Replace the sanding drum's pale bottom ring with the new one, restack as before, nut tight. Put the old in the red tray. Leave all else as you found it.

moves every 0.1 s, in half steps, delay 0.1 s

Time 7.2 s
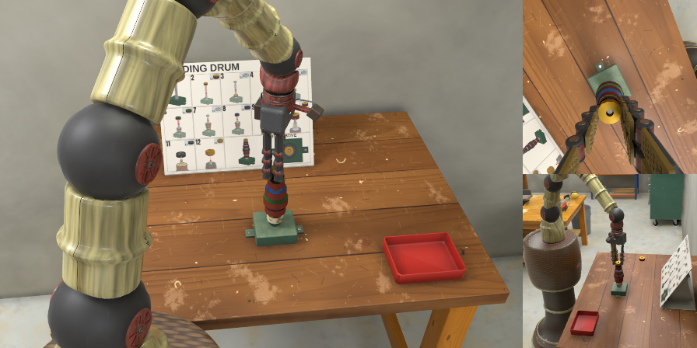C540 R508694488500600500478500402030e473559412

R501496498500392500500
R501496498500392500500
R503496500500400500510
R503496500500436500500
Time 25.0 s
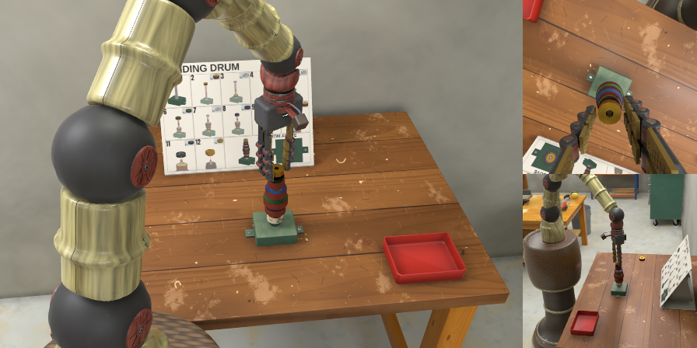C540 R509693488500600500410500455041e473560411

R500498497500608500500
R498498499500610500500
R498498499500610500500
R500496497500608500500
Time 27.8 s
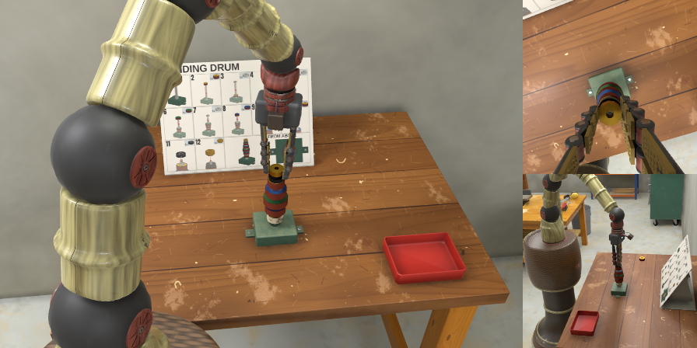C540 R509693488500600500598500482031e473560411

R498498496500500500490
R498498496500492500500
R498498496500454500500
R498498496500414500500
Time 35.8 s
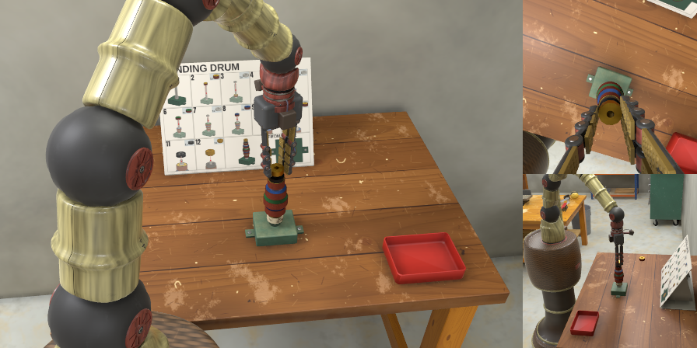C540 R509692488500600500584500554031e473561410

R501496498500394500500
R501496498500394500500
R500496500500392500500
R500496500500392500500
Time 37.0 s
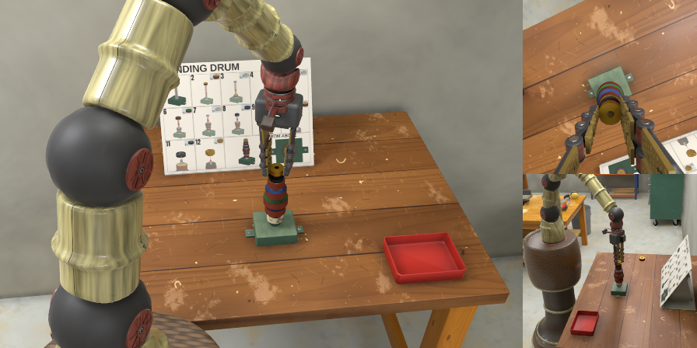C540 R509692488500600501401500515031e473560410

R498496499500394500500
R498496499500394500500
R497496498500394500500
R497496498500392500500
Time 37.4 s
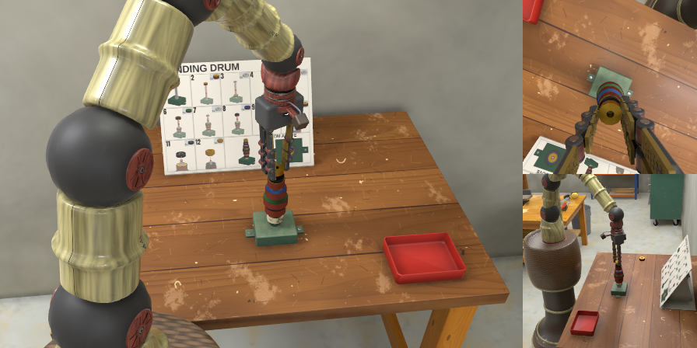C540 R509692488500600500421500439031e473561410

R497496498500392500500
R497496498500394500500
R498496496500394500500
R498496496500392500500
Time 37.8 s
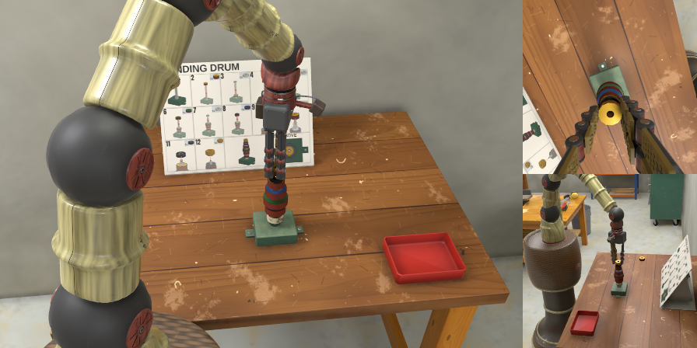C540 R509692488500600500489500401031e473561410

R498494496500392500500
R500494497500394500500
R500494497500402500500
R500492497500438500500
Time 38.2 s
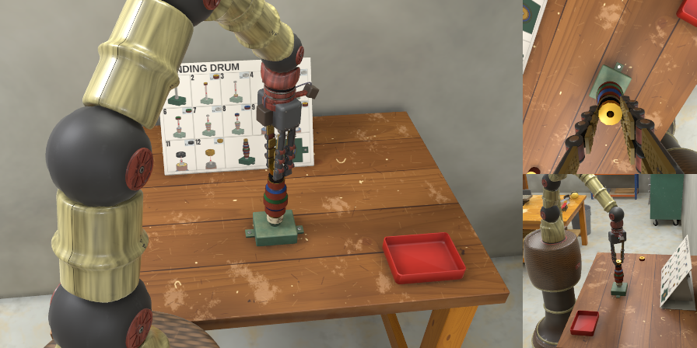C540 R509692488500600500563500423031e473561410

R500490497500478500500
hold
hold
hold
R501484498501504498500
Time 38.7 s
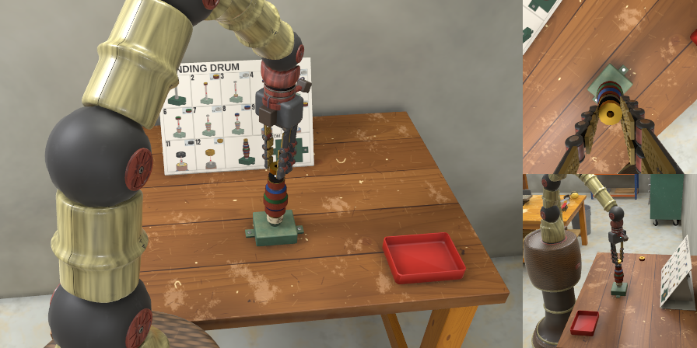C540 R509691488499600500576500436031e473560410

R505472496501510498500
R528466493500516500500
R552472491500522500500
R576484489500530500500
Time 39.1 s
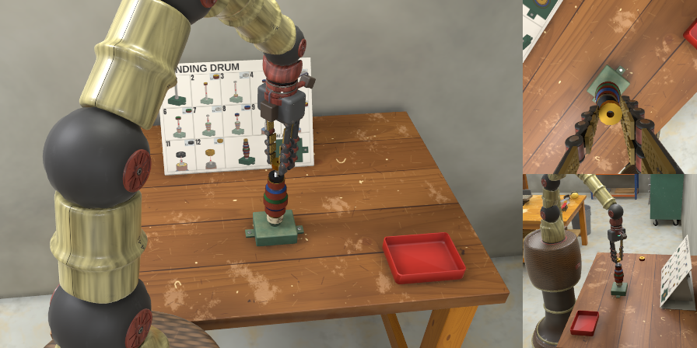C540 R511687487500600500572500430031e473559408

R591498486500536500500
R591520486500538500500
R584540488498536499500
R567562488500536497500
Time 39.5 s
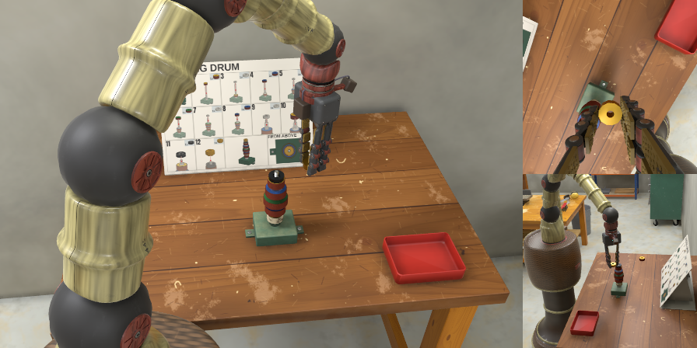C540 R530687485499600500552501415031e482562409

R552576491500536497500
R535586494500536497500
R525592494501538498500
R516594495502538497500
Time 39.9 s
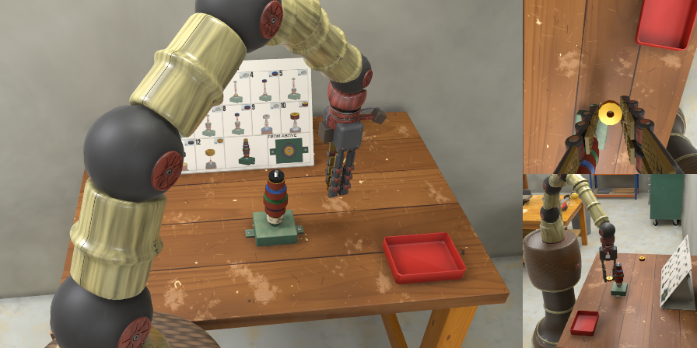C540 R542704483499600499527499404031e492572415

R511594496502536497500
R505594496501536498500
R501590498501534498500
R498576499501528498500
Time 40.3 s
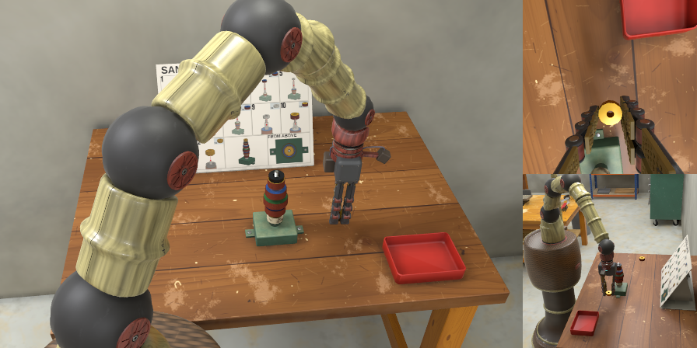C540 R546725483499600500499500400031e499583421

R496556499501522498500
R496532499501512498500
R497518498501504498519
R498506499
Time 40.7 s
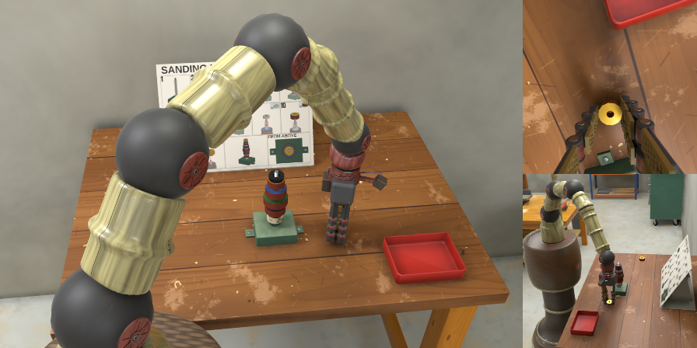C540 R546739483499600500483500402031e502592426

hold
hold
R497498498
hold
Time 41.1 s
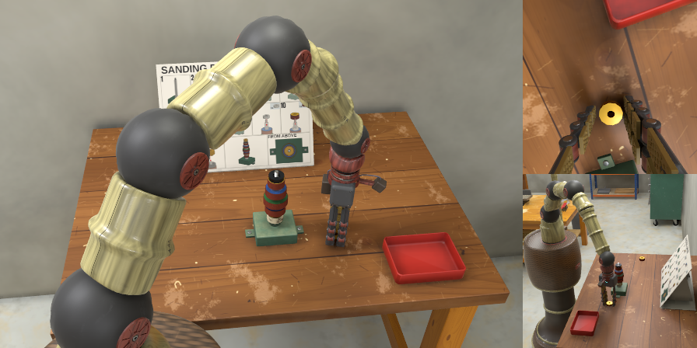C540 R546740483500600500482500402046e502592426

hold
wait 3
R497494498
hold
hold
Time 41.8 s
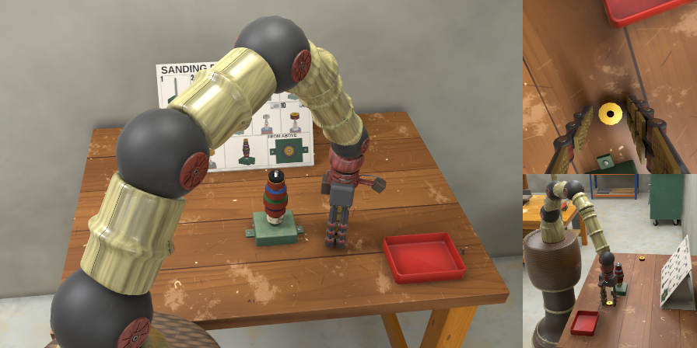C540 R546740483500600500482500402050e502592426

hold
R498484499500504500526
R498468499500512500500
R498444499500522500500
R494426498500532500500
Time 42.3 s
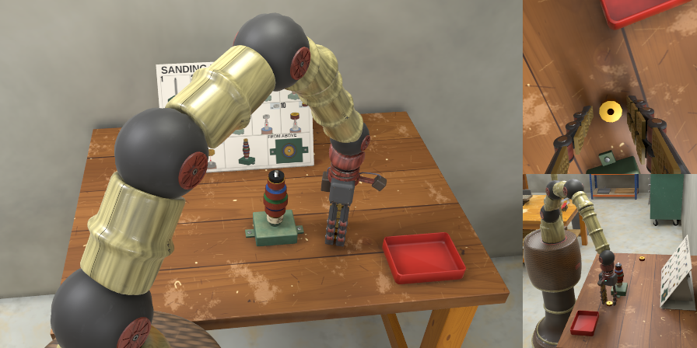C540 R546737483500600500478500402050e501590425

R494416498500536500500
R493414500500536500500
R490414500500536500500
R486414502497538500500
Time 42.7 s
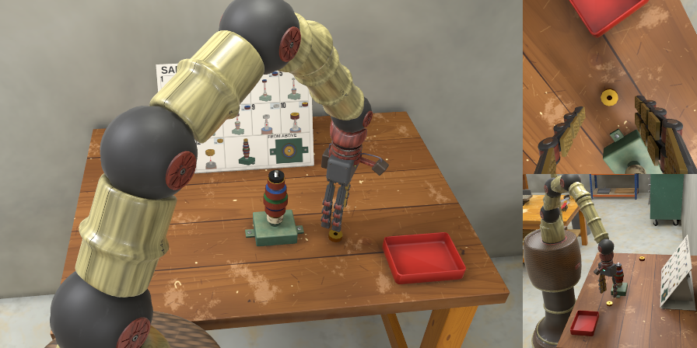C540 R545721483500600501454501411076e497580420

R482416501497538500500
R476418502499536502500
R466420502500536500500
R459422504500536500500
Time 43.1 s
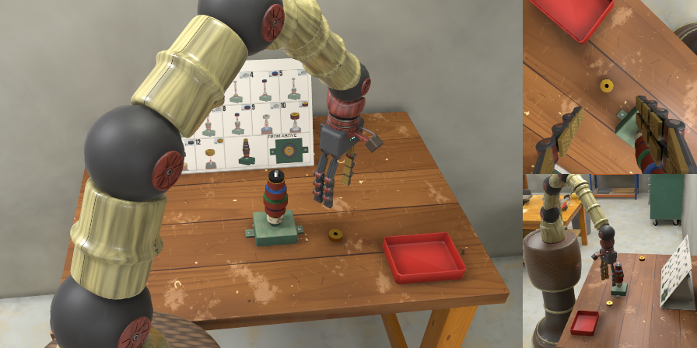C540 R542703483500600500431500427076e491571414

R446432505499538502500
R438444506499538502500
R427464508500536500500
R420480510500536500500
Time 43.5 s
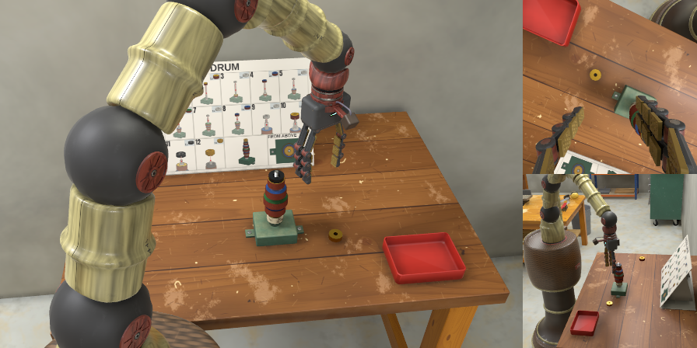C540 R531689485500600500414500450076e482563409

R418496509499536502500
R423506510499536502500
R440526507500534503500
R460544503502530501500
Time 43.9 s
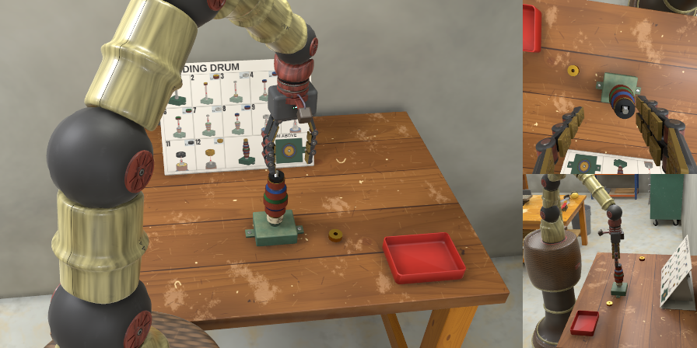C540 R514688487501600500403500475076e474560409

R481562498502532501500
R494574498500534500500
R501578498500534500500
R501572498502532501500
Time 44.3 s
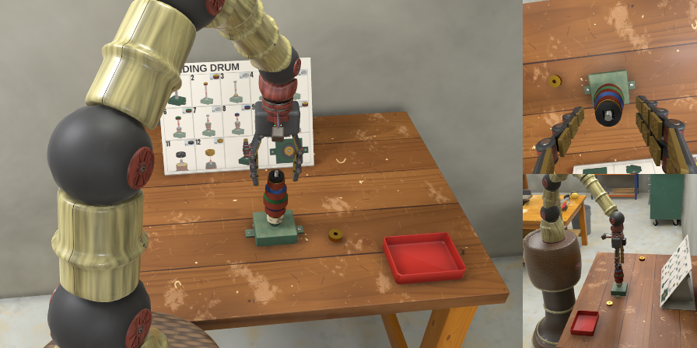C540 R508701488500600500400500500076e474564414

R500554497502522501500
R500532497503510500500
R500512497501504498500
hold
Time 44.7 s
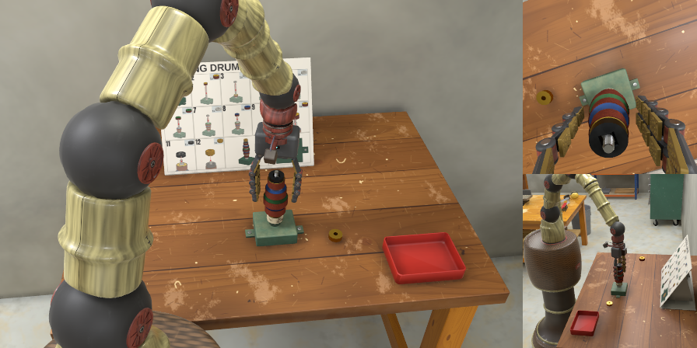C540 R509714488500600500401500517076e477570419

hold
R498496499500500500474
hold
hold
hold
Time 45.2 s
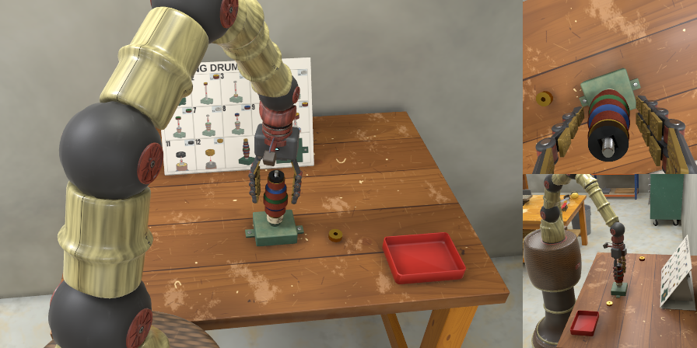C540 R509714488500600500402500518076e477571419

hold
hold
hold
hold
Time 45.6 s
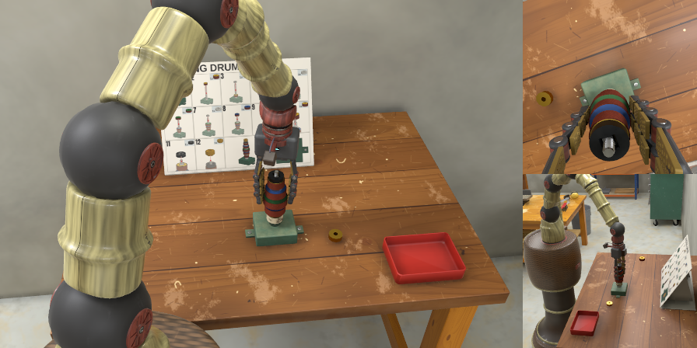C540 R509714488500600500402500518057e477570419

hold
R500498497500500500490
hold
hold
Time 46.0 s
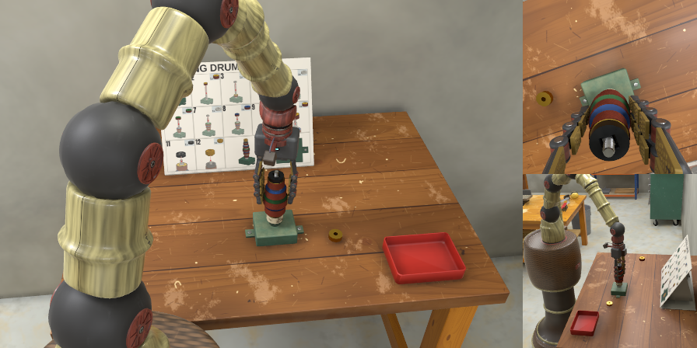C540 R509714488500600500402500518056e477570419

hold
hold
hold
R497484498
R497468498
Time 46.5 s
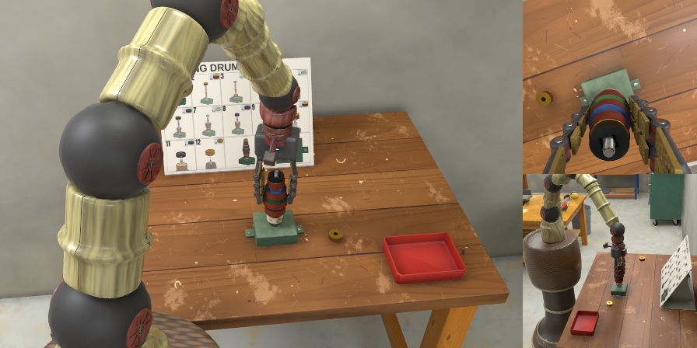C540 R509714488500600500402500518056e477570419

R498440499
R498418499
R498406496
R497408498
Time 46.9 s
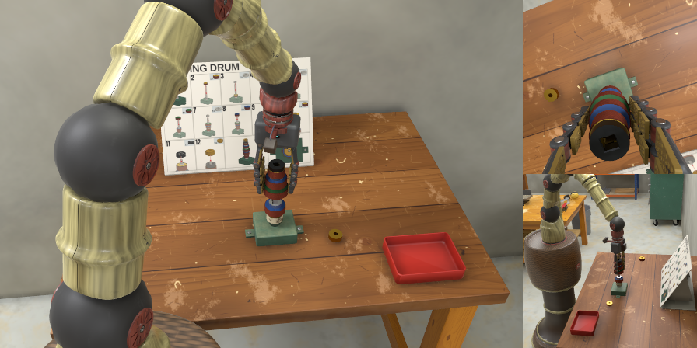C540 R509703488500600500402500518056e474565414

R493424492
R485444484
R465462464
R448478443
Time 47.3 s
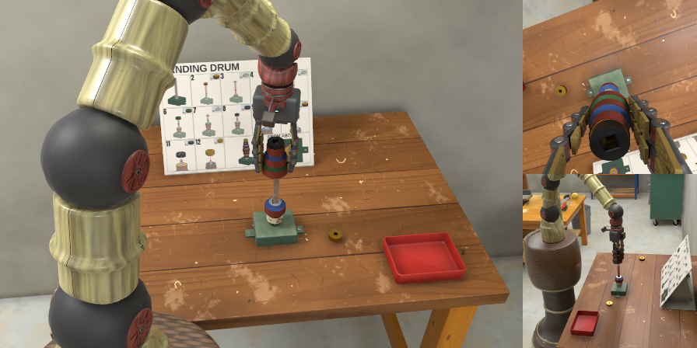C540 R507688486500600500402500518056e471558407

R439498434
R442518437
R454552448
R464580461
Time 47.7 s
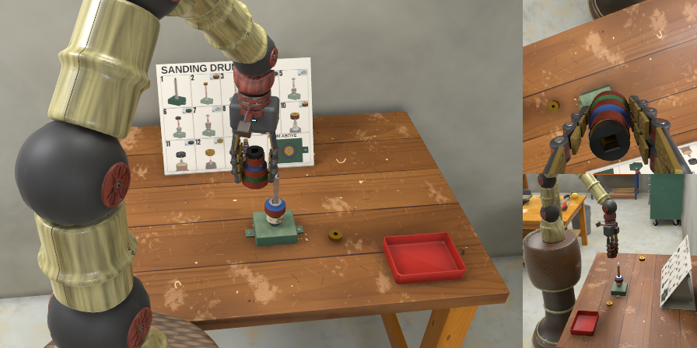C540 R495688474501600500402501518056e464553397

R474594471
R481598478e514534551
R488600483502498501500e520542560
R491600488e522552564
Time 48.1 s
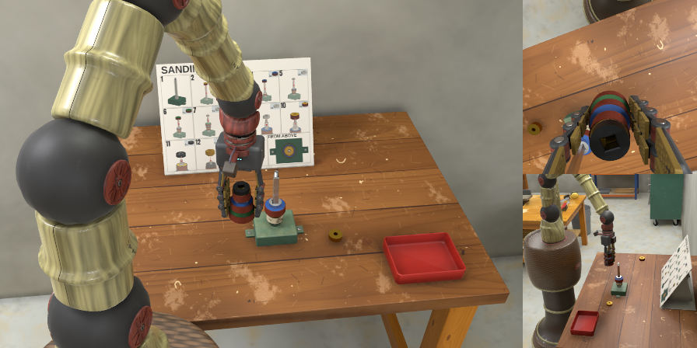C540 R489708467500600499402500518056e465558404

R494600491e524558565
R496596495
R500574497
R500552497
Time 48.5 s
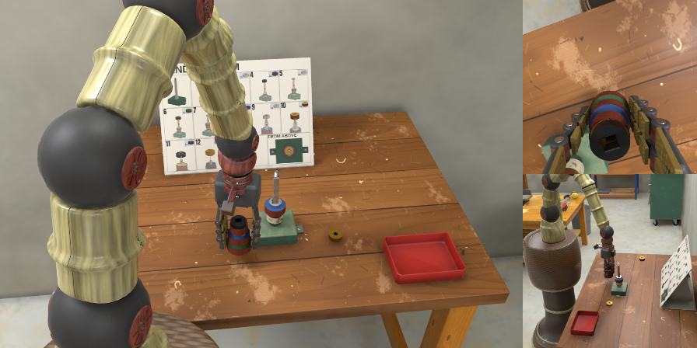C540 R488731466500600499401500517056e470570417

R500530497
R500518497501500498518
R500506500
hold
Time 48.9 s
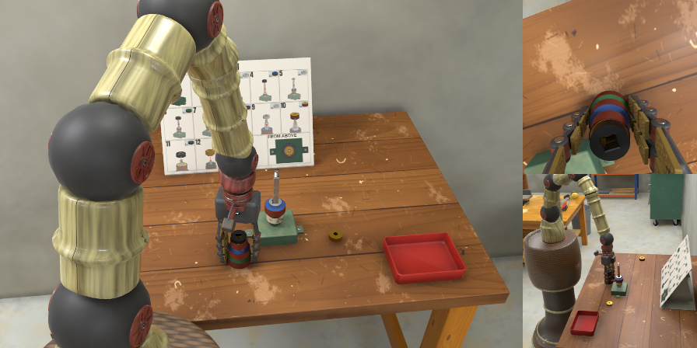C540 R488740465500600500401500517056e472576422

hold
hold
R500498497
hold
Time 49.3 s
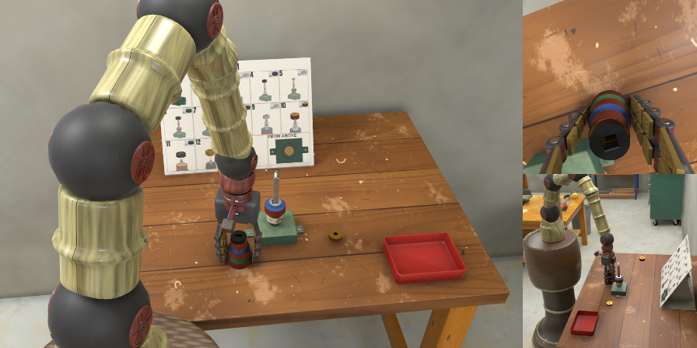C540 R488740466501600500401501517066e472576422

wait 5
R501498498
hold
hold
R501496498
hold
R500494497502500501494
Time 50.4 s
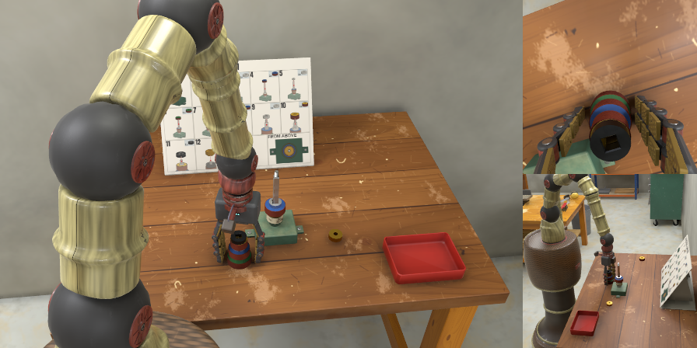C540 R488740465501600500401501517074e472576422

R500486497
R500472497
R500446500
R498422499
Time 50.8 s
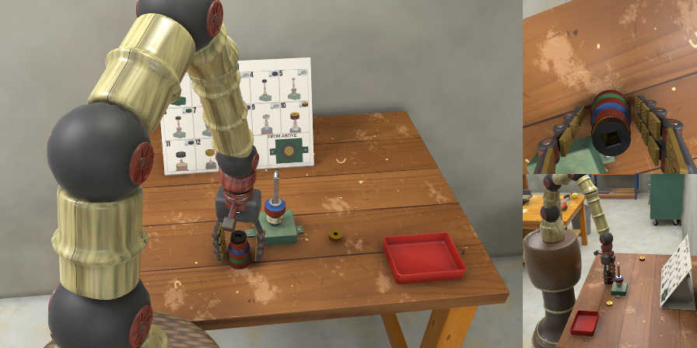C540 R488737465500600501401500517074e471574420

R500404497
R501398498
R503396502
R505396506
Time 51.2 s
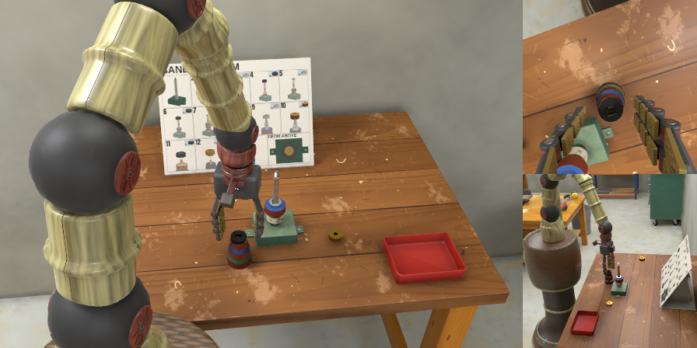C540 R488719465500600501401500517068e467562409

R512396511
R520400517
R532412531
R544428545
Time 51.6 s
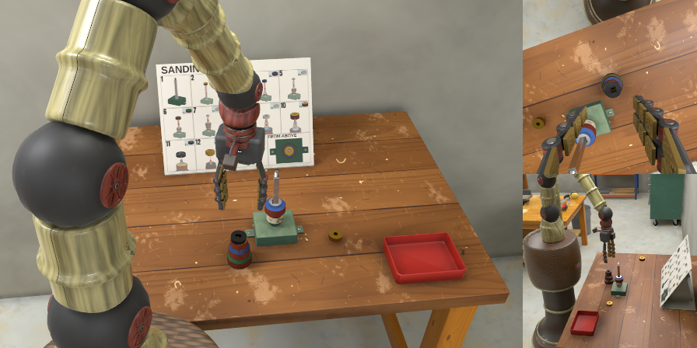C540 R490697468500600501401500517068e463553397

R557454560
R562482567
R560506563
R550524550
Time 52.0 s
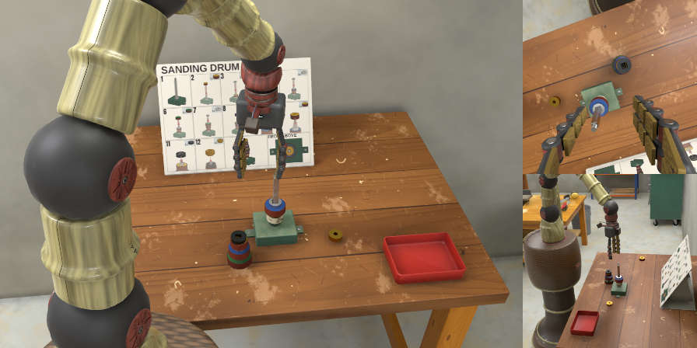C540 R501687480500600500401500517068e468555402

R531544528
R513562510
R503582500501500498500
R498594499
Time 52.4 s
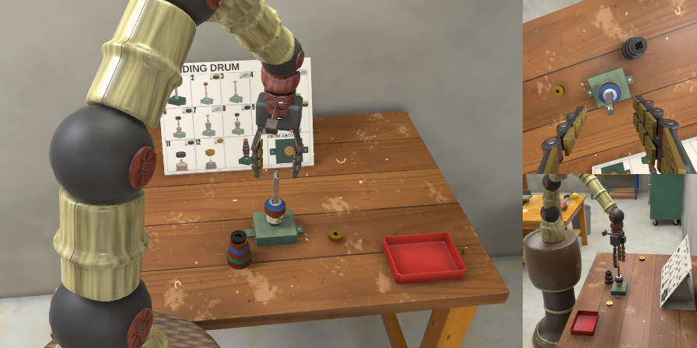C540 R509696488499600500401499517068e474562412

R497594498
R498582499
R500558497
R498534496
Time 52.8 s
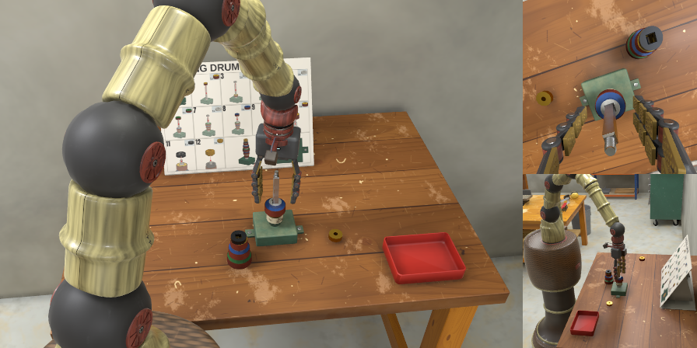C540 R509716488500600500401500517068e478571421

R498512496
hold
hold
R498498499500500500474
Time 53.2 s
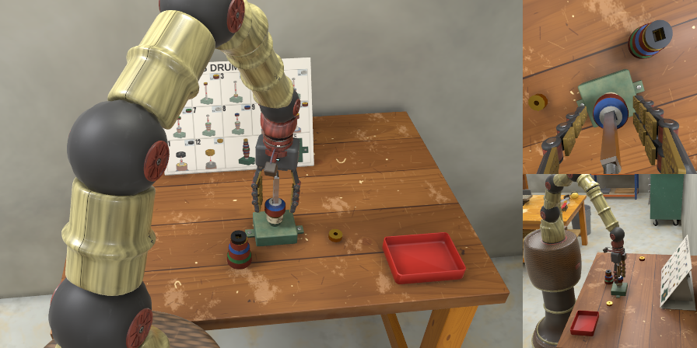C540 R509721488500600500401500517068e479574423

hold
hold
hold
hold
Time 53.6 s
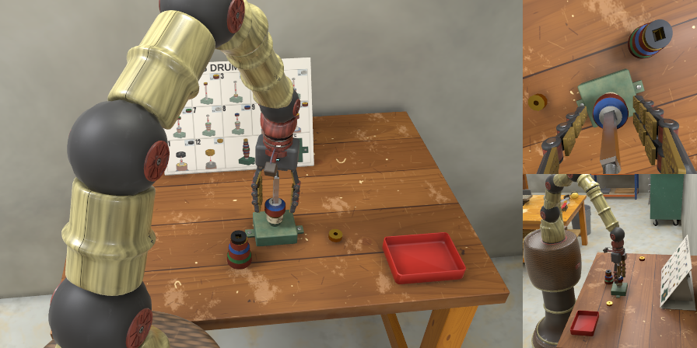C540 R509721488500600500401500517068e479574423

hold
hold
hold
hold
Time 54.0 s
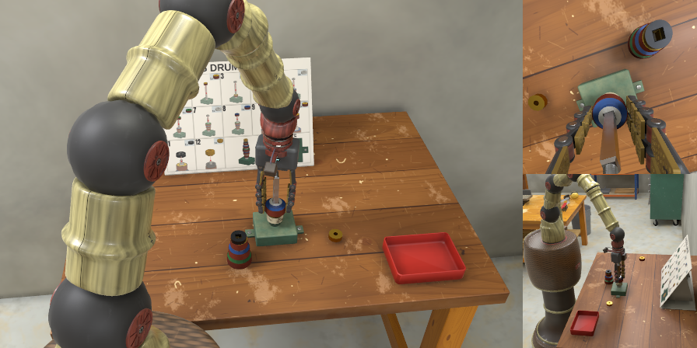C540 R509721488500600500401500517049e479574423

hold
hold
R500496497500500500490
hold
hold
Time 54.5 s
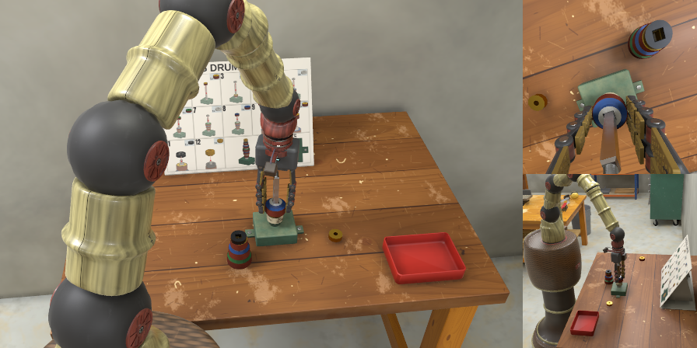C540 R509721488500600500401500517048e479574423

R498496499
hold
hold
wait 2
R498484499
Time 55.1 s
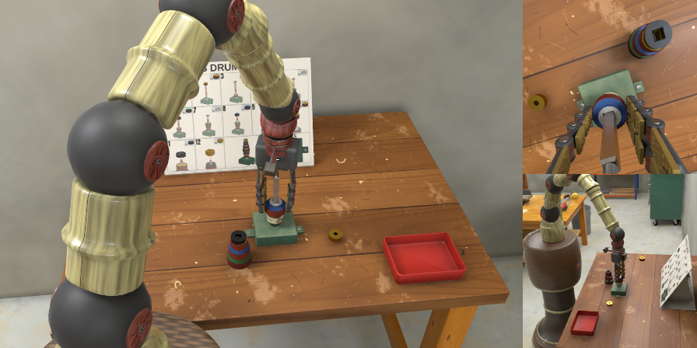C540 R509721488500600500401500517048e479574423

R500468497
R500442497
R500424497
R498412499
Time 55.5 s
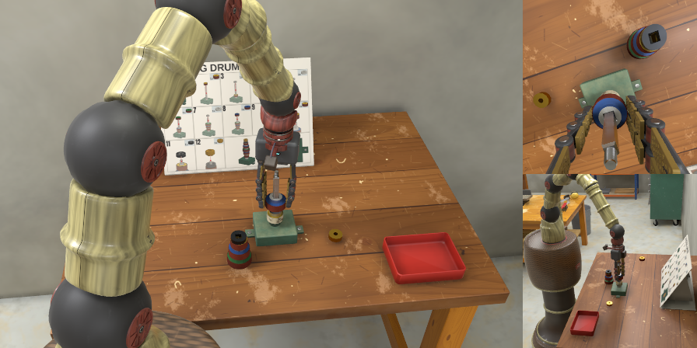C540 R509715488500600500401500517048e477570420

R498410499
R498412499
R497418500
R493436510
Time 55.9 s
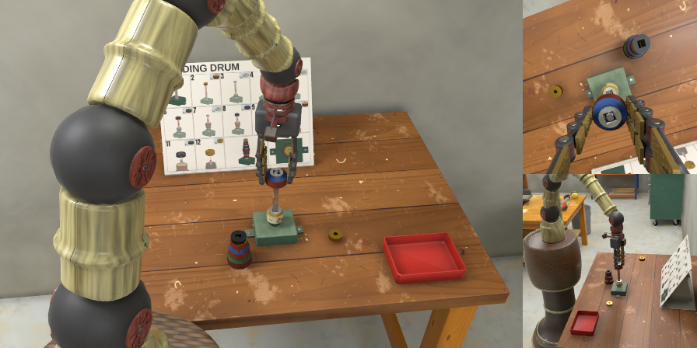C540 R509696488500600501401500517048e473562412

R484454525
R467474550
R452488574
R449510582
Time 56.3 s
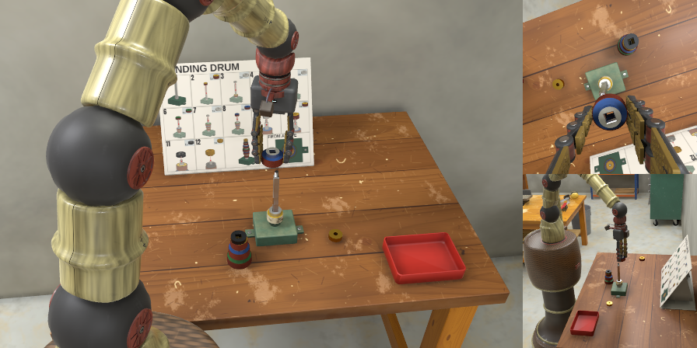C540 R505686494500600500401500517048e471560412

R450532577
R459556562
R468576546
R478592533
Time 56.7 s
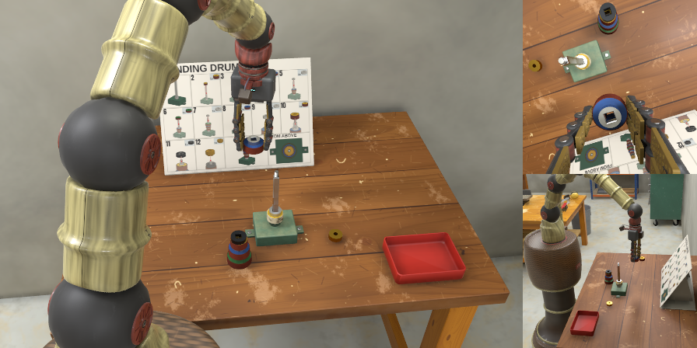C540 R495693511500600499401500517048e468568425

R485598524
R489602514
R493602510
R496600505
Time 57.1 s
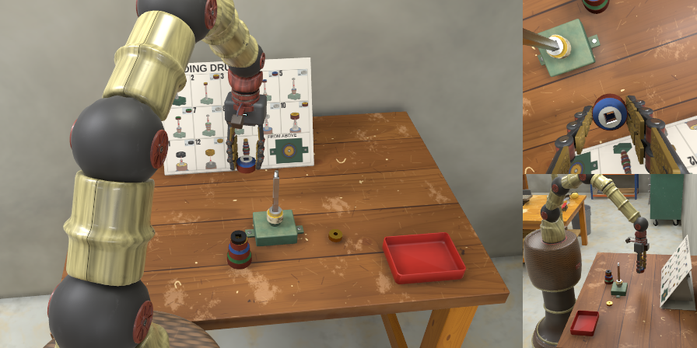C540 R491714517500600499401500517048e469581436

R499594502
R500576497
R500552497
R501532496
